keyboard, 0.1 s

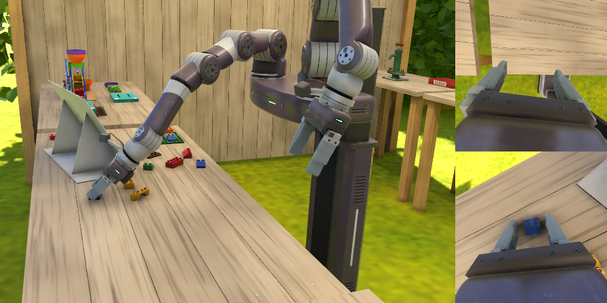R -370 519 1285, -70 71 -2, -3 0 100, 56. L 169 300 948, -39 92 1, -22 -10 97, 94. Base. Camera 543, 1 29 96, 100 -3 0

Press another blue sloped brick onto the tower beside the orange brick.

R> r1 x40
